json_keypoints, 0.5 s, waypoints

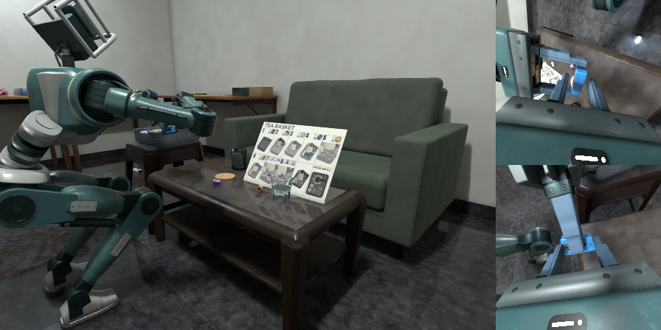R 401 3 630, -1 71 -71, 100 1 0, 56. L 401 18 639, 0 -71 -71, 0 71 -71, 35. Base. Camera -271 -1166 817, 69 67 -26, 70 -72 -1
{"right": {"points": [401.4, -81.6, 715.4, 362.9, 2.9, 630.5, 438.4, 3.4, 630.4]}, "left": {"points": [401.2, 103.0, 724.0, 401.1, 38.1, 619.4, 401.1, -1.3, 658.5]}, "base": [0.0, 0.0, 0.000]}

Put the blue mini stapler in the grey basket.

{"right": {"points": [401.4, -81.7, 715.3, 363.9, 2.9, 630.5, 437.4, 3.4, 630.3]}, "left": {"points": [401.3, 103.0, 724.0, 401.1, 35.9, 621.5, 401.1, 0.9, 656.4]}}
